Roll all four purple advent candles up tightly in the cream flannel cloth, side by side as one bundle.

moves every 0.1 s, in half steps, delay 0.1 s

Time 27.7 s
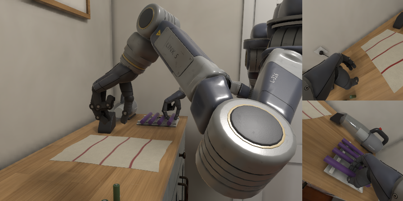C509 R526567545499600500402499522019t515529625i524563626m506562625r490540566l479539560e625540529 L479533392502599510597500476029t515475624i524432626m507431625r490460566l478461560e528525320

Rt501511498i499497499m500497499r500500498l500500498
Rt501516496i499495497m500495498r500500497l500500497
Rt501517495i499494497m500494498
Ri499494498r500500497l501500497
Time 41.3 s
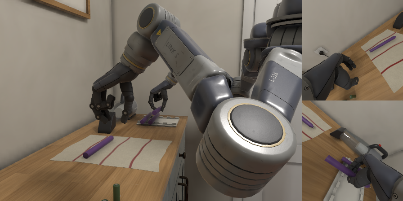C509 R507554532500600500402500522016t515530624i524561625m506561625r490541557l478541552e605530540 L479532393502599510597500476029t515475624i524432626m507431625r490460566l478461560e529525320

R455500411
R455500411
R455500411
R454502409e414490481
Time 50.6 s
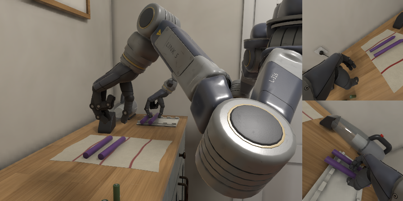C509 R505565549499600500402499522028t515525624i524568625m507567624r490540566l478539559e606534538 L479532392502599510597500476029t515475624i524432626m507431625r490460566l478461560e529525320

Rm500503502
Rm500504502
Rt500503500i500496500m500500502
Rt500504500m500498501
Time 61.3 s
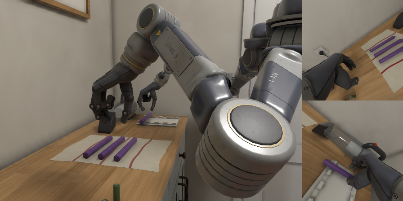C509 R496557552500600500402500522029t515525624i524569626m506569626r490540566l479540559e597526542 L479532393502599510597500476029t515475624i524432626m507431625r490460566l478461560e529525320

hold
hold
R501514497
R499528498
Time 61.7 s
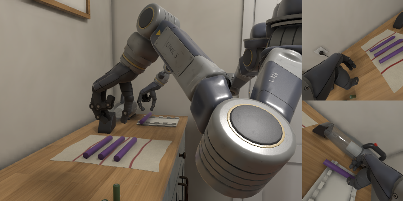C509 R495557551500600500402500522029t515525624i524569626m506569626r490540566l479540559e596526542 L479532393502599510597500476029t515475624i524432626m507431625r490460566l478461560e529525320

R499536498
R499538498
R499532498
R499522498
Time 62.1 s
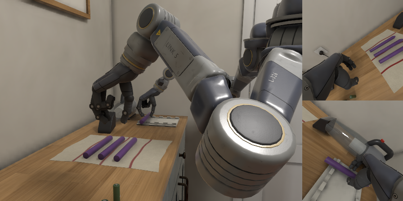C509 R495565551500600499402500522029t515525624i524569626m506569626r490540566l479540559e596530540 L479532393502599510597500476029t515475624i524432626m507431625r490460566l478461560e529525320

R502512499
R502502499
hold
hold
Rt500504500i500495500m500495500
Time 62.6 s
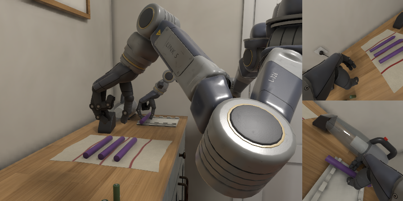C509 R494567551500600500402500522029t515525624i524569626m506569626r490540566l479540559e596531539 L479532393502599510597500476029t515475624i524432626m507431625r490460566l478461560e529525320

Rt500505500i500494500m500494500
Ri500494500m500494500
Rt500504500i500494500m500494500
Rt500499500i500494500m500494500
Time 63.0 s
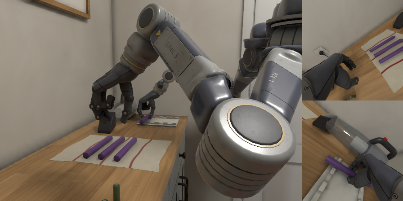C509 R494567551500600500402500522020t515529624i524563626m506563626r490540566l479540559e596531539 L479532393502599510597500476029t515475624i524432626m507431625r490460566l478461560e529525320

Rt500501499i500498499m500498499
Rt501508498i499497499m500498498r500500499
R502500499t502515496i499496498m500496497r500500497l500500498
Rt502517495i499494498m500494497
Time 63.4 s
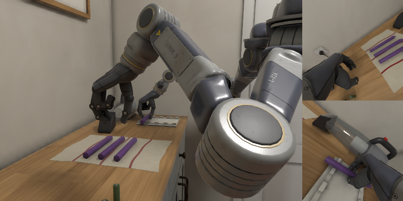C509 R494567551500600500402500522018t515529624i524561626m506562625r490540566l479540559e596531539 L479532393502599510597500476029t515475624i524432626m507431625r490460566l478461560e529525320

Rt501515496r500500497l501500497
Ri498492497m499492497r500500497
Rl501501498
R502496499r500500497l500501498
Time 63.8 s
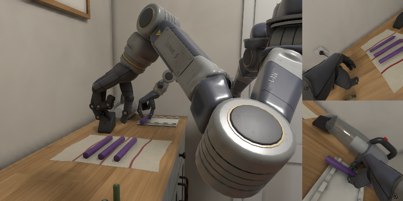C509 R494567551500600500402500522016t515530624i524561625m506562625r490540562l479540556e596531539 L479532393502599510597500476029t515475624i524432626m507431625r490460566l478461560e529525320

R502480499
R501460497i499493498m500493497r500501497l500500498e495476512
R501442490e493468516
R503434477r500501498l500501498e492470514
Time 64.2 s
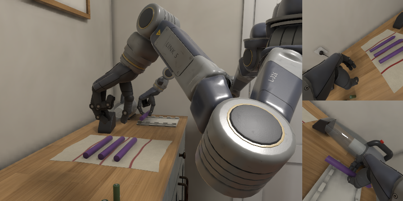C509 R494563551500600500402500522016t515530624i523561625m506561625r490540559l479541554e596529540 L479532393502599510597500476029t515475624i524432626m507431625r490460566l478461560e529525320

R502452446e490484508
R503480416r500501498l500501498e491500500
R504496400e486506496
R503500398
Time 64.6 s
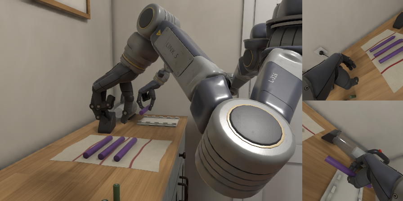C509 R495554540500600500402500522016t515530624i523561625m506561625r490541557l478542552e595526542 L479532393502599510597500476029t515475624i524432626m507431625r490460566l478461560e529525320

R503500398r499501499
R503500398500502500500
R503502398e461504492
R504502400
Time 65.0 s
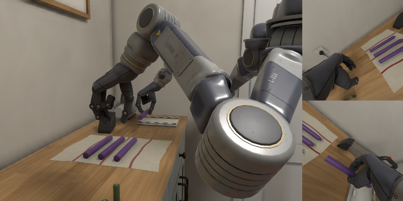C509 R495554515500600500403500523016t515530624i523561625m506561625r490542556l478542551e590528540 L479532392502599510597500476029t515475624i524432626m507431625r490460566l478461560e529525320

R504500400499500498500
R504500397
R503502398e435500477
R504502400e432498472
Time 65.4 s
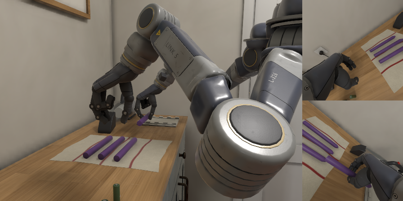C509 R495555493500600500403500523016t515530624i523561625m506561625r490542556l478542551e579529537 L479533392502599510597500476029t515475624i524432626m507431625r490460566l478461560e529525320

R504500400500502500500e428498465
R504500400e426498457
R503502402e427498451
R500506406e431500447
